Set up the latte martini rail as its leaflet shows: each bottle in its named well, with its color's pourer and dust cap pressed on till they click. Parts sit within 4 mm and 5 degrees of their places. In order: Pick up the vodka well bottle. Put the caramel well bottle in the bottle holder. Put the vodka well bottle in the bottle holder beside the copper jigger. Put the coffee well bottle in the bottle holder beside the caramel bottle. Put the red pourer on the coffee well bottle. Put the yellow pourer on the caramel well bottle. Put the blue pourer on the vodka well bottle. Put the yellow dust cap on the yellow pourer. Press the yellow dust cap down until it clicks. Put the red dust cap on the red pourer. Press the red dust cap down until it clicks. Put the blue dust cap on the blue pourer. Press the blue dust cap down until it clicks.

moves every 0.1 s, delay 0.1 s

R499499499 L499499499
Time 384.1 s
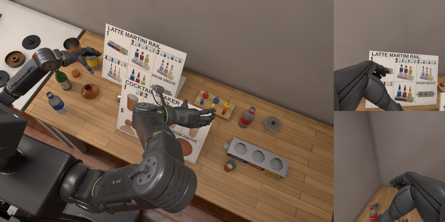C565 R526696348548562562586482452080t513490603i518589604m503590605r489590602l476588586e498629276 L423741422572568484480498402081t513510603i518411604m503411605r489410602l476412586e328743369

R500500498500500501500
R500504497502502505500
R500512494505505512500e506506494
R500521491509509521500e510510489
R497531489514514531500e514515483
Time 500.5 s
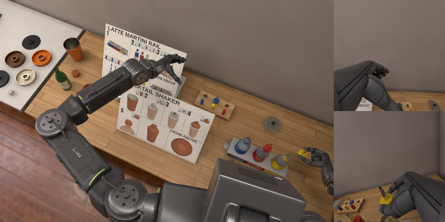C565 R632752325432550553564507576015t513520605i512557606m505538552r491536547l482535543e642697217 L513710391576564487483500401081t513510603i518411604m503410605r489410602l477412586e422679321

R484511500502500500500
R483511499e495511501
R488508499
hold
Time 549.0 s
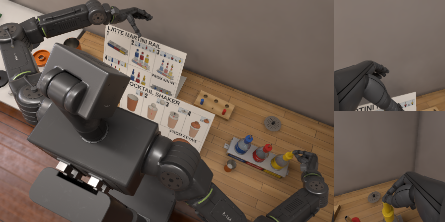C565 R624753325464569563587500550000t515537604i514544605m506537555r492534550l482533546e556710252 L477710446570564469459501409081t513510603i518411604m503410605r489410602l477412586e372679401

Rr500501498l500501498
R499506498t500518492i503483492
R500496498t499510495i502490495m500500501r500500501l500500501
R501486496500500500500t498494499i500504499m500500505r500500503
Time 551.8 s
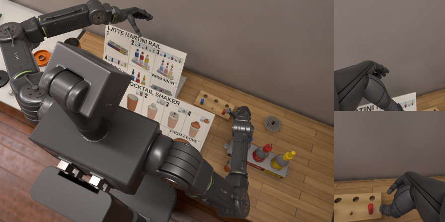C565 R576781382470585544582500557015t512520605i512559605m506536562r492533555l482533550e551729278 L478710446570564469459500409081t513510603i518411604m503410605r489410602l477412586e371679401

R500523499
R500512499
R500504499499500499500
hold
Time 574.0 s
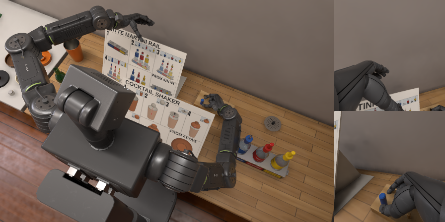C565 R546797404430567524534501594015t513520605i513559605m505536562r492534556l482533550e549748303 L479719446569565468458500409081t513510603i518411604m503410605r489410602l477412586e373694402

hold
hold
hold
Rt500503500i500499500
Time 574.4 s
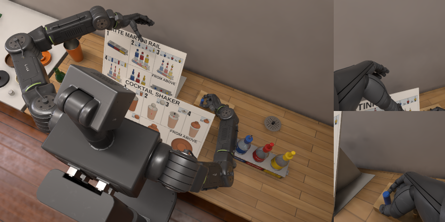C565 R544799405430568524534501594015t513520605i513559605m505536562r492534556l482533550e547749304 L479719446569565468458500409081t513510603i518411604m503410605r489410602l477412586e373694402

Rt500506500i500496500
hold
Rt500505500i500496500
Rt500505500i500496500
Rt500504500
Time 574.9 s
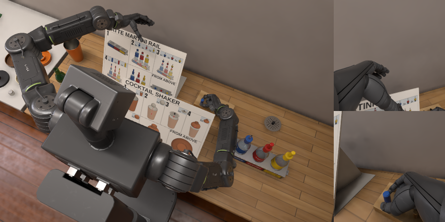C565 R544799405430568524534501594008t513525605i513556605m505536562r492534556l482533550e547749304 L479719446569565468458500409081t513510603i518411604m503410605r489410602l477412586e373694402

Rt500505500i500496500
Rt500503500i500499500
Rt500504499i500496499r500500499l500500499
Rt500507497i501493498m500500498r500500497l500500498
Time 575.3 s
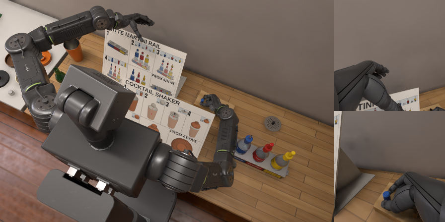C565 R544799405430568524534501594004t513529605i513554606m505536562r492534556l482533550e547749304 L479719446569565468458500409081t513510603i518411604m503410605r489410602l477412586e373694402

Rm500500497
Rt500508498i501491498l501500498
Rt501507498m500500497r500500498l501500498
Ri501492498r500500498
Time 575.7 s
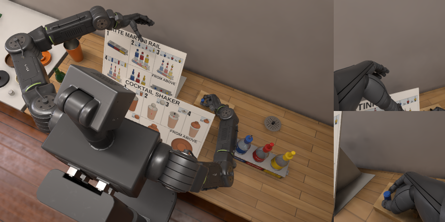C565 R544799405430568524534501594002t512530604i513553605m505536559r492534553l482533548e547749304 L479719446569565468458500409081t513510603i518411604m503410605r489410602l477412586e373694402

Rt501505499i501495499m500500497r500500498l500500498
Rl500501499
Rm500501499r499501499
R500498499l500501500
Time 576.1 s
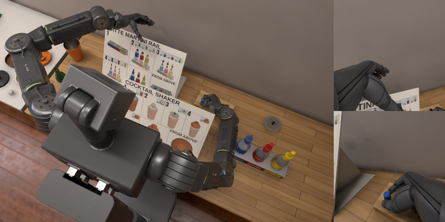C565 R544799405430568524534501594002t513529605i513553606m505536556r492533551l483533546e547749304 L479719446569565468458500409081t513510603i518411604m503410605r489410602l477412586e372694402

R500490499m500500501
R500481499
R500470499
R502462499
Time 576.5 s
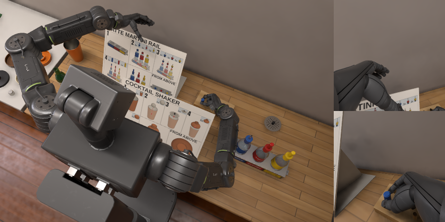C565 R544797405430568524534501594002t513530605i513553606m505537557r491534551l482534546e548749303 L479719447569565468458500409081t513510603i518411604m503410605r489410602l477412586e373694402

R506454499500501500500
R512448498e523483491
R518441498501502500500t501506498i501494498
R523436495501503500500t501508498i501492498m500501499r500501499l500500499
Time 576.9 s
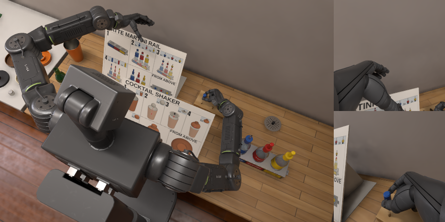C565 R546784405431568525534501594002t513530605i513553606m505537557r491534551l482534546e554746300 L479719446569564468458500409081t513510603i518411604m503410605r489410602l477412586e372694402

R527433488501505500500i501491497m500501498
R528435477500508500500r500501498
R529442464500513501500l500501499
R527449452500516501500m500500499
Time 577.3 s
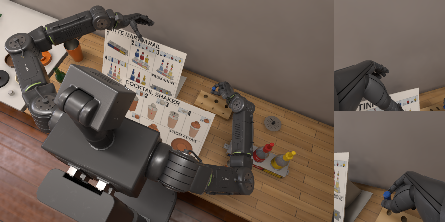C565 R554765403433568529539500592002t513530605i513552605m505537555r491535550l482534545e562738294 L479719447569564468458500409081t513510603i518411604m503410605r489410602l477412586e373694402

R526457442500519501500
R524462437500520501500
R522465435500521501500e501462429
R521466435500521500500e488472432
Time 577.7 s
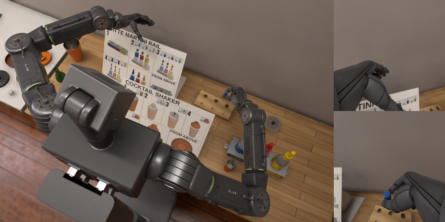C565 R563750387439568541557500582002t513530605i513552605m505538554r491535549l482535544e568728275 L479719446569564468458500409081t513510603i518411604m503410605r489410602l477412586e372694402

R521466436501521500500
R522467435500521500500
R525471433500522500500
R527478432499522500500
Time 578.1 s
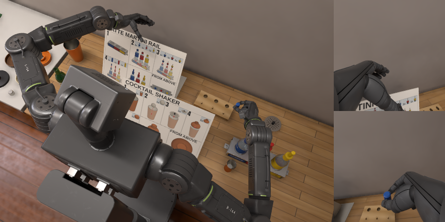C565 R571739368450567555574500568002t513530605i513552605m505537554r491535549l482535544e562722255 L479719446569564468458500409081t513510603i518411604m503410605r489410602l477412586e373694402

R529494436499521500500
R528508444499518500500
R524518458500514500500
R519521470500509500500
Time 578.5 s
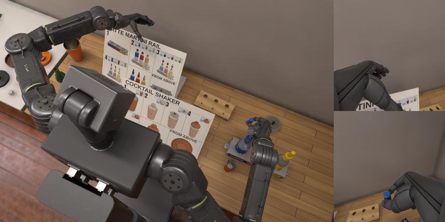C565 R580735349463567564587500550002t513530605i513552605m505537554r491535549l482535544e548726242 L479719446569564468458500409081t513510603i518411604m503410605r489410602l477412586e373694402

R512516483
Ri501494498
R502503496t501509497i501493498
R500501497499501500500t501506498i500495499
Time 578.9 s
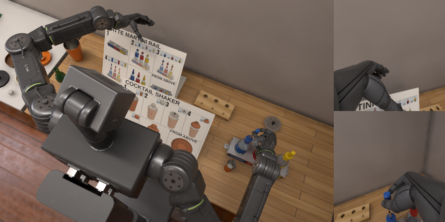C565 R585740342468567567590500543002t513530605i513552605m505537554r491535549l482535544e541727239 L479719446569565468458500409081t513510603i518411604m503410605r489410602l477412586e373694402

Ri500495499m500500501r500500501l501499501
Rt501504499m500499502
Rr500499502
R499500500l500500501
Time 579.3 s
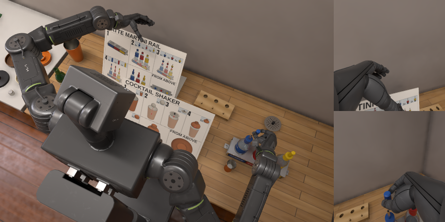C565 R585741342469568567591501542002t513530604i513553606m506537555r491535549l482534545e541727239 L479719446569565468458500409081t513510603i518411604m503410605r489410602l477412586e373694402

R498505503501500498500
R497511506501500497500
R497517506502500496500
R497520505
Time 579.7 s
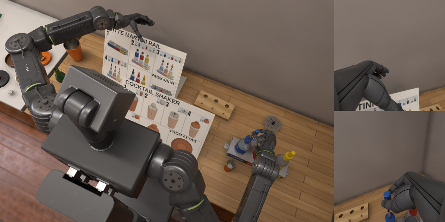C565 R585742343470568567591499542002t513530605i513552606m506536556r492534551l482534546e541728239 L479719446569565468458500409081t513510603i518411604m503410605r489410602l477412586e373694402

R498519503
R499517501
R499514500
R499512499
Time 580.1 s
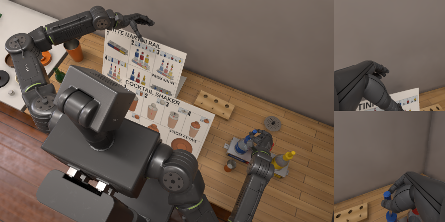C565 R585748344471568568591497542002t513530605i513552606m506536556r491534551l482534546e539731240 L479719446569565468458500409081t513510603i518411604m503410605r489410602l477412586e373694402

hold
R500504499
hold
hold
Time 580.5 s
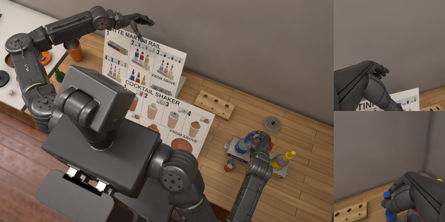C565 R585751344471568568591496542002t513530605i513552606m506536556r491534551l482534546e538732240 L479719446569565468458500409081t513510603i518411604m503410605r489410602l477412586e373694402

hold
R499505499t500506498i501493498
R499512499t500508497i502491497r500501499l500500499
R499517498t500509497m500501499r500501498
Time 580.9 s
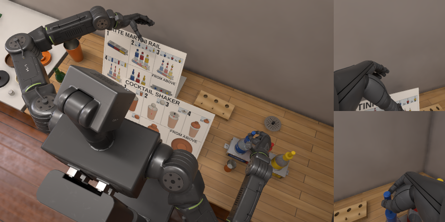C565 R585752344471568568591497542002t513530605i513552605m506536556r491534551l482534546e538732240 L479719446569565468458500409081t513510603i518411604m503410605r489410602l477412586e373694402

R499518498m500501498l500500498
R499513498r500501498
Rt501506498i500494498r500500499
Rt500502500i500498500m500500501r500500501l500500501
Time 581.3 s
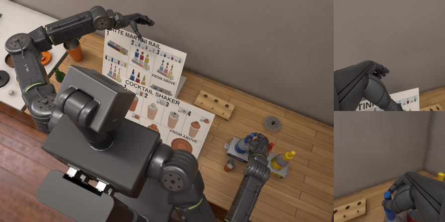C565 R585757344471568568591496542001t512530604i514551605m506537554r492536548l482534544e536733240 L479719446569565468458500409081t513510603i518411604m503410605r489410602l477412586e373694402

R500501499t500499500i500501500
Rt500499500r500500501
Rt500498500i500501500
Rt500498500i500502500
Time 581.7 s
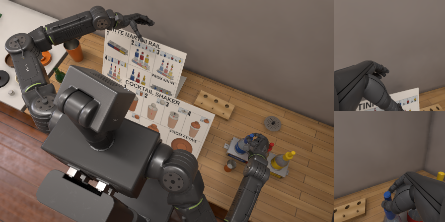C565 R585758344471568568591496542004t512528605i514553605m506537555r492535550l481534545e536733240 L479719446569565468458500409081t513510603i518411604m503410605r489410602l477412586e373694402

Rt501492500i500506500m500499501r500499501l500500501
Rt501491500i500507500m500499503r500498503l501499502
Ri499505500m500500505l501499503
Rm500500505r500499503l501499503
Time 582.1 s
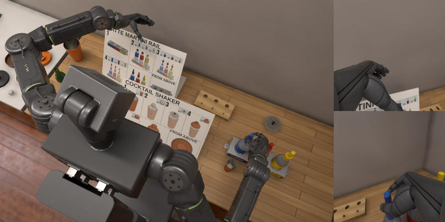C565 R585758344471568568591497542014t513521605i513559605m506536557r492534551l482533546e536733241 L479719446569565468458500409081t513510603i518411604m503410605r489410602l477412586e373694402

Rl500500503
Rr500500502
R499498499m500500501
R500492499
R500486498r500500501
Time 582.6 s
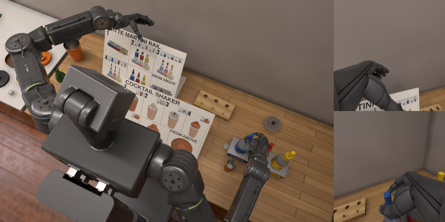C565 R585758344471568568591497542017t513519605i513560605m506536561r492533554l482533550e536733241 L479719446569565468458500409081t513510603i518411604m503410605r489410602l477412586e373694402

R501481497
R501480497
R500485497
R500491498
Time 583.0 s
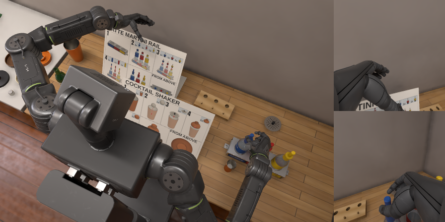C565 R585753344471568568591497542017t513519605i513560605m506536562r492533555l482533550e537732240 L479719446569565468458500409081t513510603i518411604m503410605r489410602l477412586e373694402

hold
Rt500503500i500497500
Rt500505500i500495500
Rt500505500i500494500
